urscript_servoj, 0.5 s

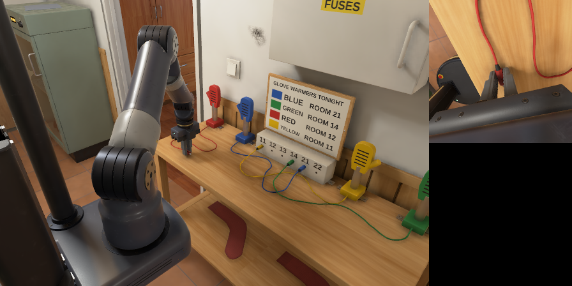R joints -40 61 73 0 46 128, 461 337 23, 0 -1 -100, 100 3 0, 13. Torso joints 548. Base. Camera -135 -523 699, 56 64 -52, 75 -66 -1
servoj([-0.6998, 1.0697, 1.2784, -0.0051, 0.7949, 2.2414])
rq_move(224)
set_torso([0.548])
set_base([0.000, 0.000, 0.0000])

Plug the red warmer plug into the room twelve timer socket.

servoj([-0.5374, 0.9721, 1.3126, 0.0012, 0.8601, 1.6362])
rq_move(254)
set_base([0.000, 0.000, 0.0001])
